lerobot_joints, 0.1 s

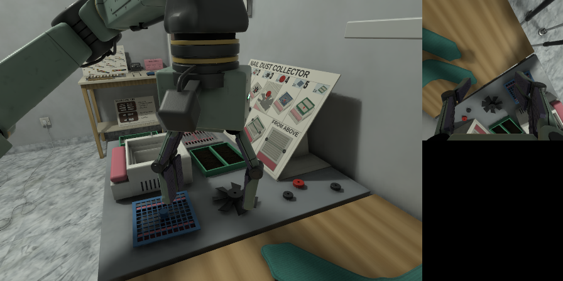R joints -47 112 65 124 57 96 51, 539 -132 185, -1 0 -100, -71 71 0, 84. Torso joints 584. Base. Camera 430 -333 362, 44 79 -43, 86 -50 -3
{"j1.pos": -47.2, "j2.pos": 112.2, "j3.pos": 65.2, "j4.pos": 124.1, "j5.pos": 57.3, "j6.pos": 96.2, "j7.pos": 51.2, "grip.pos": 70, "t1.pos": 584.3, "forward.pos": 0.0, "left.pos": 0.0, "turn_left.pos": 0.0}

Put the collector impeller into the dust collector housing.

{"j1.pos": -52.8, "j2.pos": 110.5, "j3.pos": 70.2, "j4.pos": 122.7, "j5.pos": 62.1, "j6.pos": 94.6, "j7.pos": 35.5, "grip.pos": 41, "t1.pos": 583.5, "forward.pos": 0.0, "left.pos": 0.1, "turn_left.pos": 0.0}
